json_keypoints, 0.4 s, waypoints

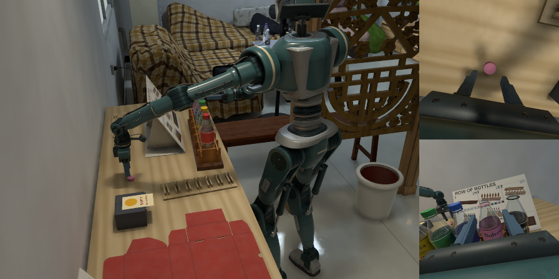R 477 153 208, 49 87 0, 87 -49 0, 57. L 341 692 53, -1 0 -100, -90 44 1, 52. Base. Camera -1039 1227 971, 72 -51 -48, -59 -80 -4
{"right": {"points": [418.2, 48.4, 207.8, 443.9, 171.8, 208.4, 510.9, 133.7, 208.3]}, "left": {"points": [342.2, 692.4, 173.0, 308.8, 708.4, 53.3, 373.6, 676.4, 52.7]}, "base": [0.0, 0.0, 0.000]}

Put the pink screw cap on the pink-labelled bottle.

{"right": {"points": [418.2, 48.3, 208.0, 443.9, 171.7, 208.6, 510.9, 133.7, 208.5]}, "left": {"points": [338.8, 686.3, 133.9, 305.3, 702.3, 14.2, 370.2, 670.2, 13.6]}, "base": [0.1, 0.0, 0.000]}
